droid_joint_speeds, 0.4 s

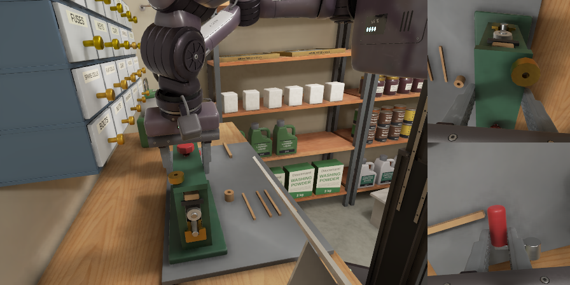R joints 95 22 -127 66 -60 17 -29, 587 -201 65, -1 -2 -100, 23 97 -2, 20. L joints 97 25 -108 69 -67 21 48, 595 106 166, 0 -25 -97, 100 0 0, 55. Torso joints 844. Base. Camera 596 495 371, -12 -92 -38, -99 16 -7

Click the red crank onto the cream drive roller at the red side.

[-0.04, 0.06, 0.10, 0.05, -0.01, -0.09, -0.70, 1.00, -0.02, 0.00, 0.00, -0.01, 0.02, -0.01, 0.00, 0.59, 0.010, 0.000, 0.000, 0.000]
